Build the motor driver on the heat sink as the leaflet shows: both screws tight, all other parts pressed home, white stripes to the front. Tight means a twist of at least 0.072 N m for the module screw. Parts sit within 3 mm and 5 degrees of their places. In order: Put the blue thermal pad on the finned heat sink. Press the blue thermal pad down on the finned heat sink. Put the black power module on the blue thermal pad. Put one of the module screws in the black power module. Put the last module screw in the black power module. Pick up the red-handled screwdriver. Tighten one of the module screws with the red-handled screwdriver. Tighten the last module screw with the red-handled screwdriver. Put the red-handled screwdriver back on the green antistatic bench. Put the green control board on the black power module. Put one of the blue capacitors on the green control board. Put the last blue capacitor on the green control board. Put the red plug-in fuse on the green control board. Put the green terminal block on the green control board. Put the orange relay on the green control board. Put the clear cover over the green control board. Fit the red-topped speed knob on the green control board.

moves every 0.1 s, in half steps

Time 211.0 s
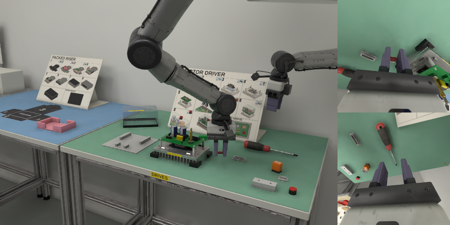C516 R600583554492600505557500582035e684522544 L545612516502600494400502506018e482521495

L471426506470450495500e451466495
L469432507466442494500e455466490
L469438507465440491500e457468485
L468440509466440487500e458470481
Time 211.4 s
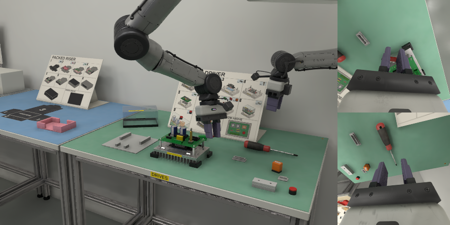C516 R600582554492600505557500582035e684522544 L539597518514595473407504463018e472513493

L468444509469440484500
L469448511470440482500
L471454512474442477500
L471458514477440474500
